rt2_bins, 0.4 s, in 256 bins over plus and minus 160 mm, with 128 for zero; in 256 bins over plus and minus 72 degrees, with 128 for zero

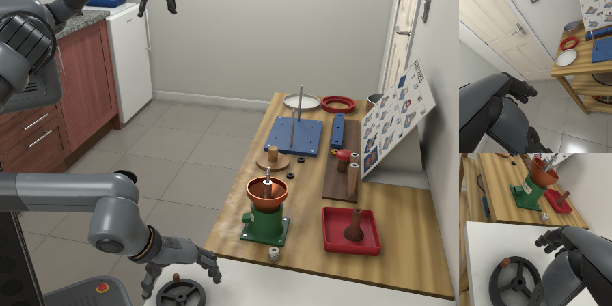R 222 -591 61, 1 0 -100, 100 2 1, 96, tips 17 -19 119, 30 112 121, 6 113 122, -19 113 118. L 525 303 375, 0 0 -100, -100 0 0, 96, tips 17 13 122, 29 -106 123, 6 -107 125, -18 -107 121. Camera 27 -1182 705, 40 77 -50, 88 -47 -1

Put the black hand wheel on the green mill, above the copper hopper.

0 128 128 126 128 128 130 1 128 128 128 128 128 128 128 128 128 128 128 128 128 128 128 128 128 128 0 128 128 128 128 128 128 128 128 128 128 128 128
